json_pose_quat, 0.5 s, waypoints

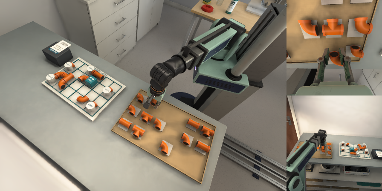R 347 443 69, 0 0 -100, 97 -24 0, 30. Base. Camera 361 837 711, 6 -56 -83, -96 -25 10
{"arm": {"position": [0.347, 0.443, 0.069], "rotation": [0.001, -0.788, -0.616, 0.001], "gripper": 0.030}, "base": [0.000, 0.000, 0.000]}

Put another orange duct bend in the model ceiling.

{"arm": {"position": [0.431, 0.415, 0.122], "rotation": [-0.001, -0.703, -0.711, 0.000], "gripper": 0.018}, "base": [-0.001, 0.000, 0.000]}
